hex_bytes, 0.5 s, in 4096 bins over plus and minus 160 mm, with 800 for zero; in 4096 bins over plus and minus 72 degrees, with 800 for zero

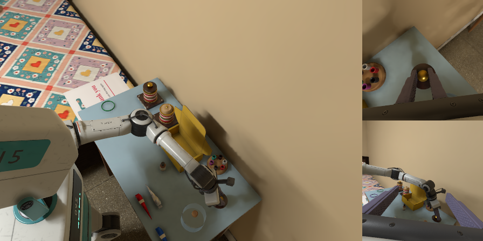R 30 745 102, 19 7 98, 98 0 -19, 128. L 235 1044 357, 43 90 2, 5 0 -100, 29. Base. Camera 1871, 6 81 58, 100 -7 0

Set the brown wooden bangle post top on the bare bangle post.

80080080080080080000060A3265358177FC7D7D59800800800
